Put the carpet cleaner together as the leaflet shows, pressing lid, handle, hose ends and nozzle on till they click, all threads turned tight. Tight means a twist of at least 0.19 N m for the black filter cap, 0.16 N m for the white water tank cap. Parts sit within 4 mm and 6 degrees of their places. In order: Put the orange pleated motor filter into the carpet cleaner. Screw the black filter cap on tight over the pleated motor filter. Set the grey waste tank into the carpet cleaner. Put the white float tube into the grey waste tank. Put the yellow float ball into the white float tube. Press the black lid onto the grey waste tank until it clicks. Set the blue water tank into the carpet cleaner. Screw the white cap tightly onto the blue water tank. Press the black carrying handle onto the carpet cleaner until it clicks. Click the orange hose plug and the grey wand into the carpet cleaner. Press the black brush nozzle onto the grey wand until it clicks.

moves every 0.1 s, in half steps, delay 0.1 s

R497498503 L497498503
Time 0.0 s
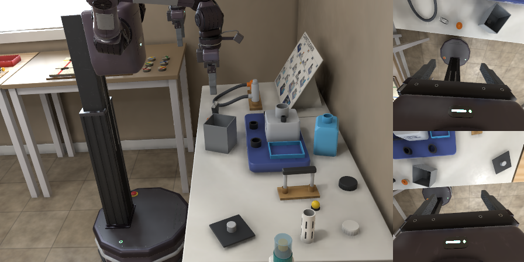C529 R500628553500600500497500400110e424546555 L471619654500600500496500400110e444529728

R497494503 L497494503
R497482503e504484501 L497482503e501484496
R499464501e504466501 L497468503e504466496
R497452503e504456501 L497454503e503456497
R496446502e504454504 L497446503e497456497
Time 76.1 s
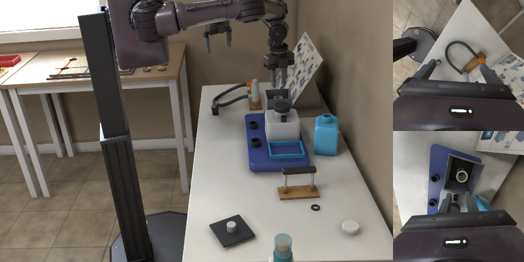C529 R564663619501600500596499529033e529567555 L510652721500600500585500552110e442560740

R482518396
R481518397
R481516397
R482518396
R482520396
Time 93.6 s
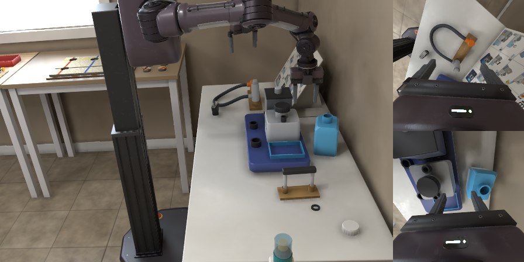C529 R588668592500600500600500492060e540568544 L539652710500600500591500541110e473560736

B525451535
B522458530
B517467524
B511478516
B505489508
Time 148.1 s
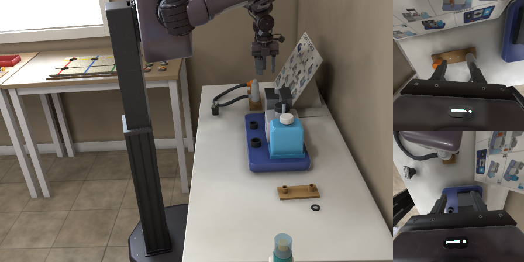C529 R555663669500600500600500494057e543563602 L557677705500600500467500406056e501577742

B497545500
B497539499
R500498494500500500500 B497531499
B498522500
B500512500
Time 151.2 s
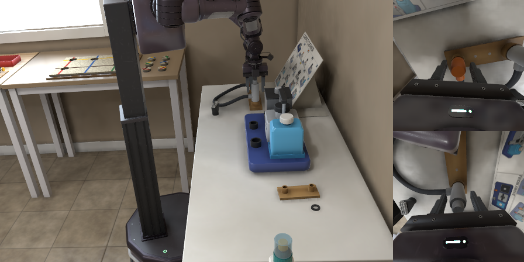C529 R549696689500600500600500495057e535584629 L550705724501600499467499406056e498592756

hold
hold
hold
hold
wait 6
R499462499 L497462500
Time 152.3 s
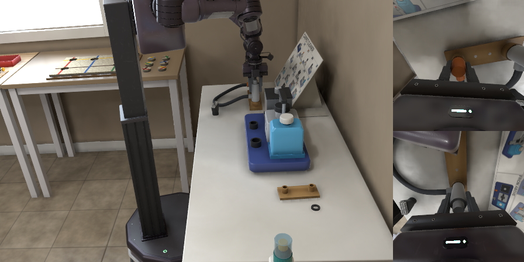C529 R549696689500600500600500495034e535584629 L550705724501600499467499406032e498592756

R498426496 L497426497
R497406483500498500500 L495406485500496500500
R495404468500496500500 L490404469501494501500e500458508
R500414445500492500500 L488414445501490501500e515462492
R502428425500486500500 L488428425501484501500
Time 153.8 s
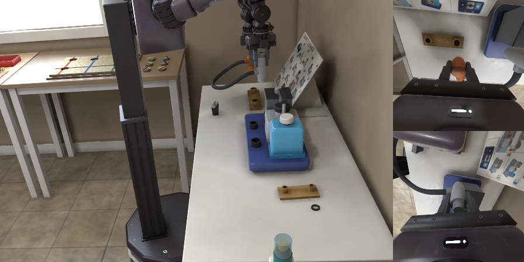C529 R551651652500600500598500520034e539551586 L544660687500600500494500400032e508564746

R496498502
hold
hold
B497493494
B492481482
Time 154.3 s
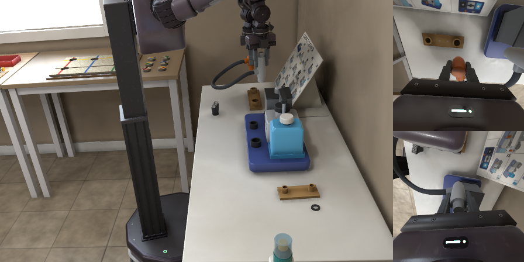C529 R551651652500600499598500519034e538551584 L544660687500600500493500400032e509564745

B486468468
B482458458
B478451451
B477449449
B478452452
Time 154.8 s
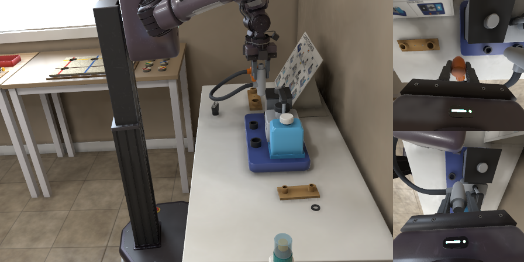C529 R544651607500600500600500503034e520551544 L543660643500600501477501403032e517564707

L498500511 B482460460
B487471470
B493484483
hold
hold
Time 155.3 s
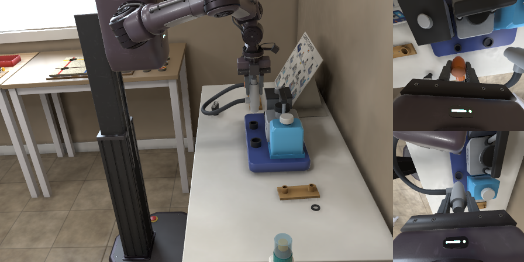C529 R536651584501600500600499494034e507551524 L538660619500600501468501405032e519564686

hold
hold
hold
hold
hold
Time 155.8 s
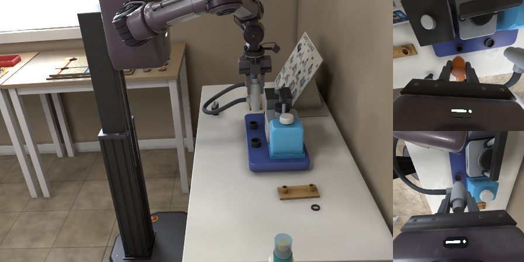C529 R536651585500600500600499494034e507551524 L539660620500600500468500405032e519564686

hold
hold
hold
hold
hold
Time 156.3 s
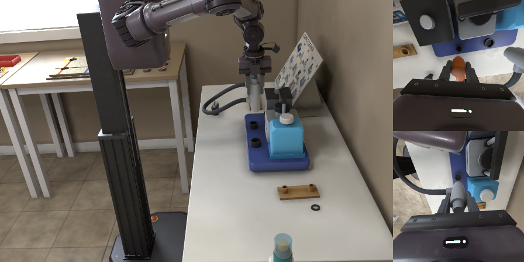C529 R537651585500600500600500494034e507551524 L539660620500600500468500405032e519564686

R497530497 L496530499
R497564497 L497564497
R499586499 L499586499
R500588500 L499590499e509548478
R496576499 L497576500e505540480
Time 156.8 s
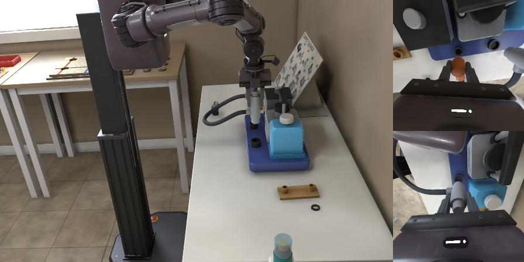C529 R537668584500600500600500494034e511561526 L539678620500600501468500405032e521574682

R494554500 L496554499e502530486
R494536500 L494536500
R496524499 L496524499
R497518500 L497518500
R500516500 L499516501500498500500
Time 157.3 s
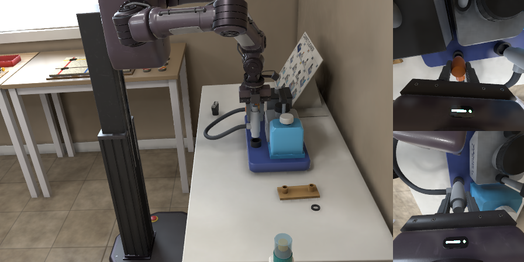C529 R536679584500600500600499494034e512567528 L538688620500600500468500405032e521580680

L499510501
R499500501
R496498502
hold
hold
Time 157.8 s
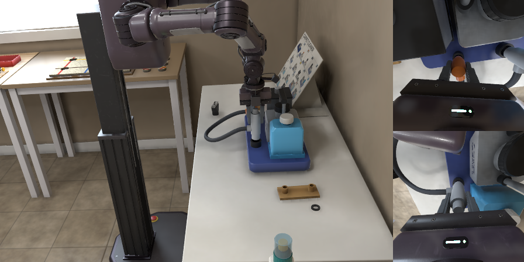C529 R536680584500600500600500494034e512568528 L538690620500600500469500405032e521581680

hold
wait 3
R497496503
hold
hold
hold
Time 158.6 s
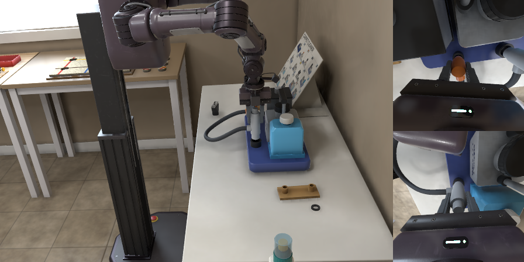C529 R536680585500600500600500494034e513568529 L539690620500600500469500405032e521581680

R499504499500498500500 L497504500
R499510499 L496510502500502500500
R499512499501498499500 L496514502
R499512501 L497516500
R497512500500500500500e503504508 L497522500
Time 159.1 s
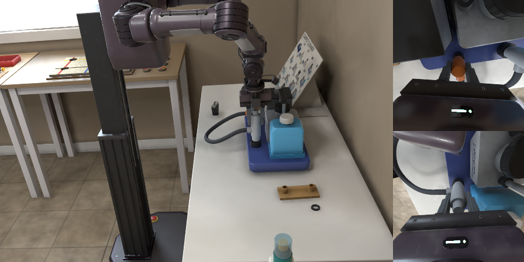C529 R537683585501600500600499496034e513570529 L538693620500600500468500405032e521582679

R497510500 L497526500
R499504499 L497518500
hold
hold
hold
R499504501 L497514500
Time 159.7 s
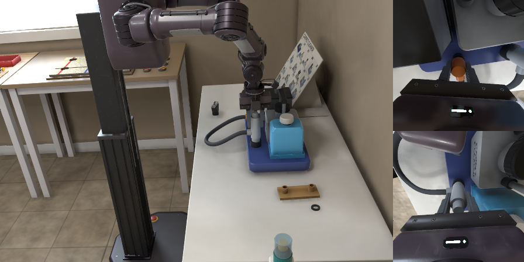C529 R536684585501600500600499495034e513570530 L538696620500600500468500405032e521584679

R499508501 L497522500
R500510500 L497526500
R499510499 L497530500499500499500
R499510499 L497524500
R500512500
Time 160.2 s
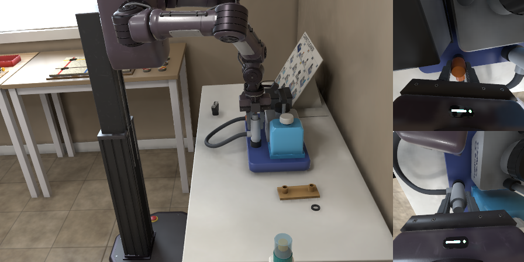C529 R536687585502600500600498495034e513572530 L538698620500600500468500405032e520586678

R500508500 L497514500
L497504500e501496499
L497500500
hold
hold
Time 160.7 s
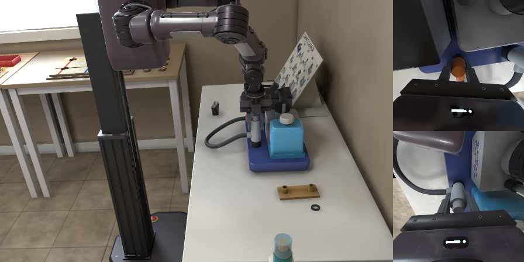C529 R537688585500600500600500495034e513572531 L538698620500600500468500405032e521585678

R497510500 L497498500
R499516499 L497494500
R499522499
R497528497
hold
R497524500e500526500
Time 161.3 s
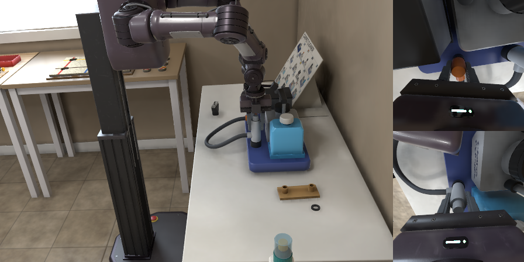C529 R537688585500600500600500495034e513573531 L538698620501600500468500405032e521585678

R497512500e498526493
R497498500
R497496500
hold
hold
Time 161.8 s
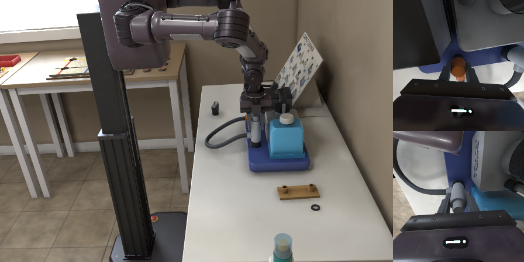C529 R537688585500600500600500495034e513575529 L538698620501600500468500405032e521585678

hold
R497496500501500499511 L497494500500500500511
hold
hold
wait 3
R500494500 L499496501
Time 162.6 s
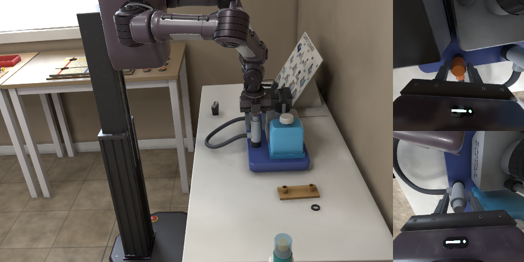C529 R536687585501600500600499495045e513574529 L538697620501600500468500405043e521584679

R500468500 L499470501
R497438497 L497438503500502500500
R494424478 L486424517500514500500
R489426454 L472432536500528500500
R485444431 L461464554500542500500e486462550
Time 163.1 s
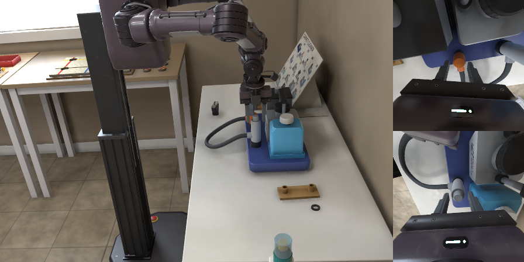C529 R536674581501600500600499495045e509566520 L537684623501600499461500408043e519576686

R484464414499500501500 L456498568503552500507
R486474407 L453516574503558500500
R485476404e445482432 L450522574500558500500e470504565
R484476403e440482436 L450522574500558500500e461516571
R483474404e437488438 L449522575500558500500e453526574
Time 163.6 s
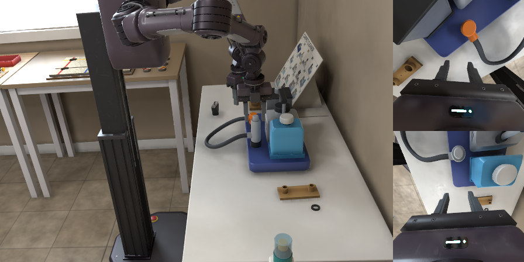C529 R533665557501600500600499495045e494559501 L525685641501600500421500438046e512574704

R484474406e436492443 L450520574500558500500e444528574
R484476406e435496450 L450522574500558500500e439526569
R484476406e435500455 L453522574500560500500e433524566
R485476404e434504460 L453522574500560500500e424522563
R485476404 L453522574501558499500e421516558
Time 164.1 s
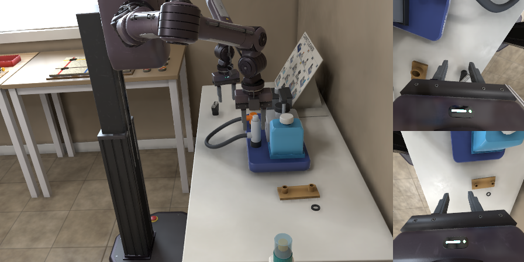C529 R529658531501600500600499495045e474559486 L511691661500600499401500490050e493580724

R486476407 L453520574501556499500e417512551
R486480421 L458518565500552500500e425504542
R488484440 L466514551500542500500e441502527
R493490466 L481508529501524499500
L493502510
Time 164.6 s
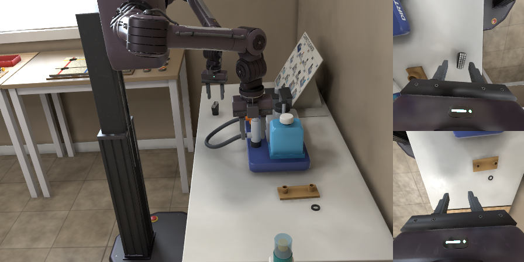C529 R526653510501600500600499495045e461562480 L500696678500600500406500534050e475582734

hold
hold
hold
hold
hold
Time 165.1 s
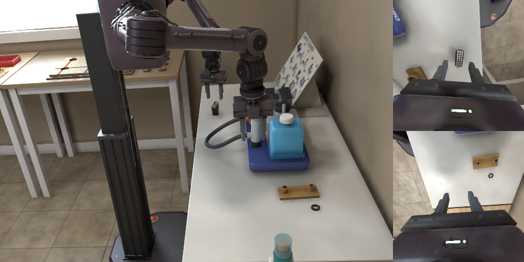C529 R526653509500600500600500495045e461562480 L501696679500600500406500535050e475581734

hold
hold
L499526501
R497498500 L499552501
L497562500
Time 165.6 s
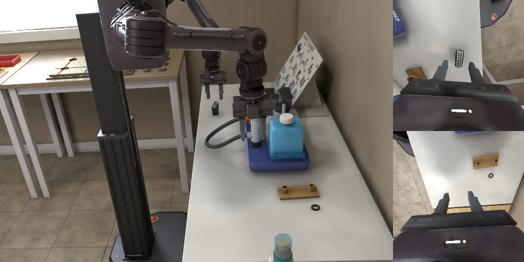C529 R526653509501600500600499495045e461562480 L500700679500600500406500535050e477584732

L499560501500502500500e525532482
L497558503e518534484
L496550502500500500500e518530484
L497530500
hold
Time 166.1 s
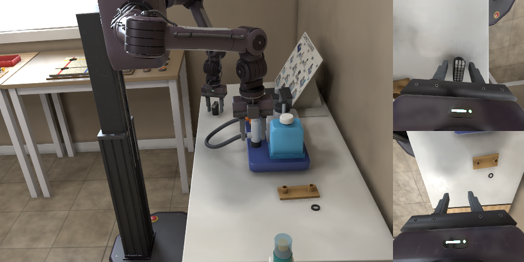C529 R526653509501600500600499495045e461562480 L500715679500600500407500536050e482591728

hold
L499498501500500500467
hold
hold
hold
hold
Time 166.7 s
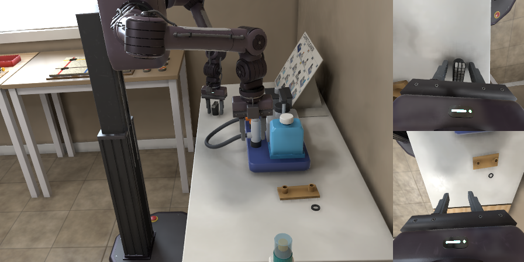C529 R526653509501600500600499495045e461562480 L500716679500600500407500536041e482591728

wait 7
L499500501
hold
hold
L503468491
L508438480500498500500
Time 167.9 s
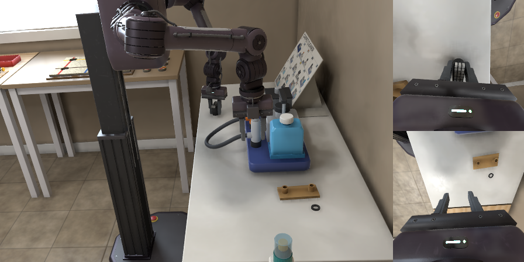C529 R526653509501600500600499495045e461562480 L501713678500600500407500536029e482590729

L518434454500494500500
L526442428500492500500
L531448414500492500500
L534454411500492500500
L532456413500492500500e573504440
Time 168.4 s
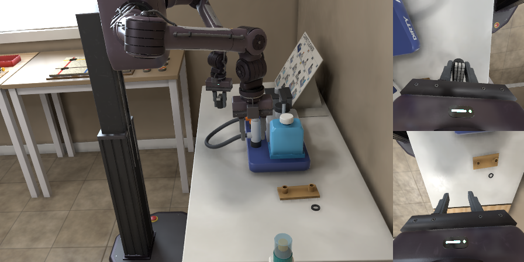C529 R526653509501600500600499495045e461562480 L508698659500600500404500529029e493590722

L532456413500492500500e573498434
L531456414500492500500
L531456414500492500500
L531456414500492500500
L531456411500492500500e555482417
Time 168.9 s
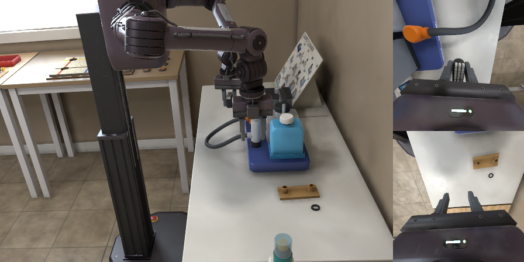C529 R526653509501600500600499495045e461562480 L518686635500600500402500522029e510590703

L532456413500492500500e555456412
L533454415500492500500e546450409
L533456415499492501500e534458417
L531456414497492500500e527456413
L533456415499492499500e521458410
